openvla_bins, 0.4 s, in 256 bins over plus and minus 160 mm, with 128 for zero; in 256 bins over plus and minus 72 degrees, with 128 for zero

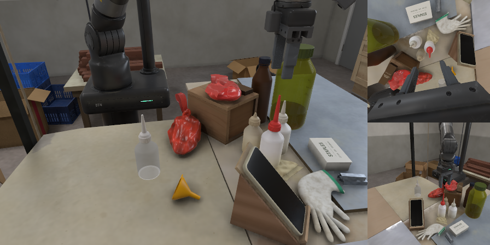R 211 -118 550, 2 87 50, 1 50 -87, 57. Camera 435, -3 -87 -49

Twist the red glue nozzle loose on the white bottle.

130 130 129 128 127 129 131
